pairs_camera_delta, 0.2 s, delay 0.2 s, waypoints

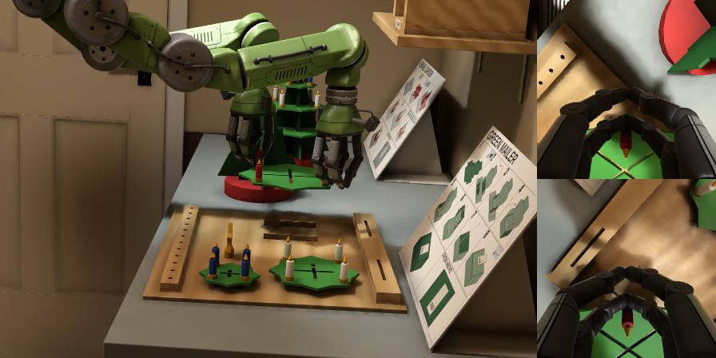R 132 1 1723, -4 97 25, -70 15 -70, 0, tips 18 -7 146, 18 6 146, -18 7 146, -18 -6 146. L -40 -49 1885, -6 96 26, 70 -15 70, 0, tips 18 8 146, 18 -5 146, -18 -6 146, -18 7 146. Base. Camera 578, 6 -96 -26

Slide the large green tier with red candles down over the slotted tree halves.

R: position x=-6 y=-84 z=+39 rotation rx=+0.8 ry=+0.7 rz=+0.7 thumb thumb_x=+0 thumb_y=+3 thumb_z=-2 index index_x=+0 index_y=-3 index_z=-1 middle middle_x=+0 middle_y=-5 middle_z=-2 ring ring_x=+0 ring_y=+4 ring_z=-2 | L: position x=+4 y=-81 z=+30 rotation rx=-0.1 ry=+0.3 rz=-0.1 thumb thumb_x=+0 thumb_y=-3 thumb_z=-1 index index_x=+0 index_y=+4 index_z=-1 middle middle_x=+0 middle_y=+3 middle_z=-2 ring ring_x=+0 ring_y=-4 ring_z=-1 | base forward=+0 left=+0 turn_left=+0.0
